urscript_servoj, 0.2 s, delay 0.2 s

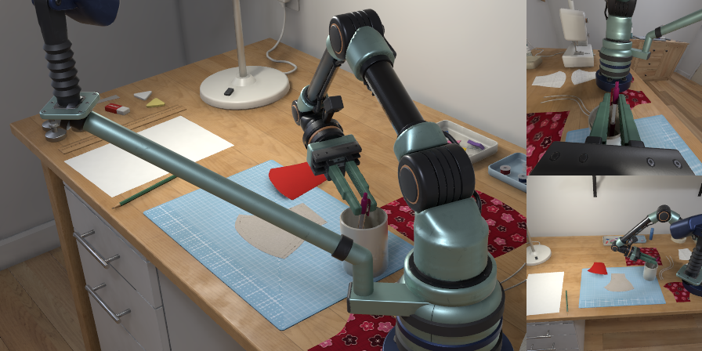R joints -29 59 80 114 0, 233 131 850, -83 -47 -29, -49 87 0, 14. Camera -931 16 1578, 85 20 -49, 18 -98 -8
servoj([-0.5112, 1.0270, 1.3927, 1.9980, -0.0019])
rq_move(211)

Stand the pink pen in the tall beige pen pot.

servoj([-0.5124, 1.0644, 1.3654, 1.9843, -0.0015])
rq_move(255)
